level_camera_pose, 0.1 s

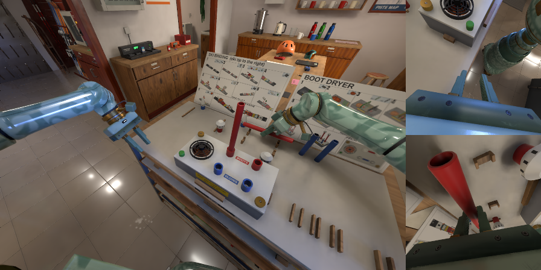R 280 414 446, -37 87 32, -70 -3 -72, 19. L -225 381 339, 50 84 -21, -38 0 -93, 32. Base. Camera 493, 0 70 72, 100 0 0
R570604361463587532430497428019 L444595335550584479462500407032 B500500500

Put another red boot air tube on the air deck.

R568599356476594525420496440000
